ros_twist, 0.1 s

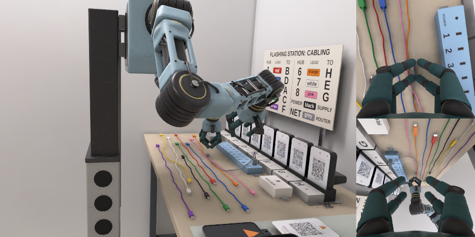R 334 -130 201, 0 71 -70, -100 0 0, 38, tips 19 -27 131, 19 27 131, -19 27 131, -19 -27 131. L 345 217 54, 7 34 -94, 98 -18 0, 1, tips 19 10 127, 19 -7 126, -19 -7 126, -19 7 126. Base. Camera -70 -1040 407, 20 96 -18, 98 -20 3

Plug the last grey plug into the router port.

right_twist: {linear: {x: 0.000, y: 0.000, z: 0.000}, angular: {x: 0.00, y: 0.00, z: 0.00}}
right_gripper: {position: 0.038}
right_thumb: {thumb_x: 0.000, thumb_y: 0.000, thumb_z: 0.000}
right_index: {index_x: 0.000, index_y: 0.000, index_z: 0.000}
right_middle: {middle_x: 0.000, middle_y: 0.000, middle_z: 0.000}
right_ring: {ring_x: 0.000, ring_y: 0.000, ring_z: 0.000}
left_twist: {linear: {x: -0.011, y: 0.011, z: -0.049}, angular: {x: 0.00, y: -0.01, z: 0.07}}
left_gripper: {position: 0.000}
left_thumb: {thumb_x: 0.000, thumb_y: 0.011, thumb_z: 0.006}
left_index: {index_x: 0.000, index_y: -0.013, index_z: 0.008}
left_middle: {middle_x: 0.000, middle_y: -0.008, middle_z: 0.010}
left_ring: {ring_x: 0.000, ring_y: 0.017, ring_z: 0.008}
cmd_vel: {linear: {x: 0.000, y: 0.000}, angular: {z: 0.00}}
